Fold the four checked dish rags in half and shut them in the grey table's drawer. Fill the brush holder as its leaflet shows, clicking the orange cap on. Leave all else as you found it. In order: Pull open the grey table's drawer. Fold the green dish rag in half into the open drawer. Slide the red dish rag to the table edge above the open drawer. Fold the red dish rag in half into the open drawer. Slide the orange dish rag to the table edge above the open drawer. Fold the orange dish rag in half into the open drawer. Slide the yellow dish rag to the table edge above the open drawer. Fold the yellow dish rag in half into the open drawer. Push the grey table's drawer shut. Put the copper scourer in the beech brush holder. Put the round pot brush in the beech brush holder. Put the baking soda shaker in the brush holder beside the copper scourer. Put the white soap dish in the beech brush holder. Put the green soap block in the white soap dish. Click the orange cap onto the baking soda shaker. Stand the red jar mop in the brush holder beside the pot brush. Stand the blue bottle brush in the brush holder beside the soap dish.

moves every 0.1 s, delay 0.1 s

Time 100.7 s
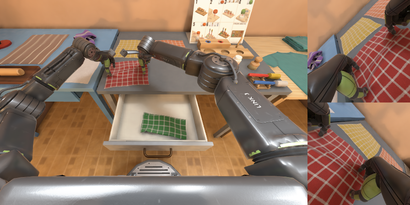C555 R482609393500600503477497597037t515511625i515582626m506544574r490540566l479539560e545554315 L435609388500600502488502401037t515489624i515418625m506456574r490460566l478461559e397571296 E500554

R501498502
hold
R501498499500500500500 L501498499
hold
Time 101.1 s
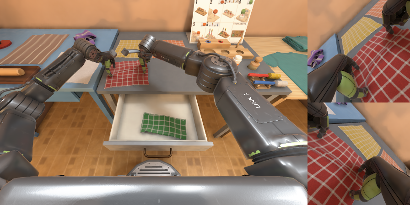C555 R482608394499600504474496597037t515511625i515582626m506544574r490540566l479539560e544555315 L436609387500600503490503401037t515489624i515418625m506456574r490460566l478461559e396572295 E500554

hold
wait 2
R501500499 L501499499
R501502499 L501501499
R501503498 L501503499
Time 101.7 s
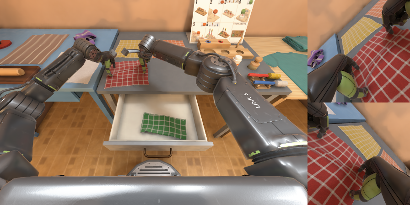C555 R482608394499600504474496597037t515511625i515582626m506544574r490540566l479539560e544555315 L436609387500600503490503401037t515489624i515418625m506456574r490460566l478461559e396572295 E500554

R501503498 L501504499
R501503499 L501503499
R501504499 L501503499
R501503499 L501502499
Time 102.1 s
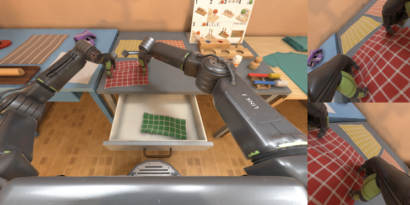C555 R482610394499600504474496597037t515511625i515582626m506544574r490540566l479539560e544556315 L436611387500600503490503401037t515489624i515418625m506456574r490460566l478461559e396573295 E500554

R501504498 L501502499
R501505498 L501503499
L501504499
hold
